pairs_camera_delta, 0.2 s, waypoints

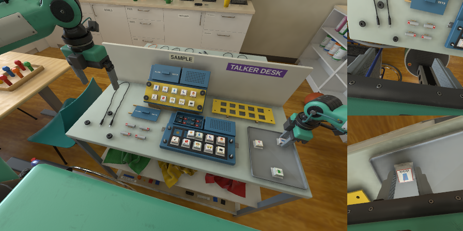R 487 111 620, 0 65 76, -35 71 -61, 36. L -250 -110 477, 0 65 76, 97 20 -17, 110. Base. Camera 569, 0 -65 -76

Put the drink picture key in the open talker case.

R: position x=+0 y=-1 z=+0 rotation rx=-0.1 ry=-0.1 rz=-0.1 grip=-16 | L: position x=+0 y=+0 z=+0 | base forward=+0 left=+0 turn_left=+0.0
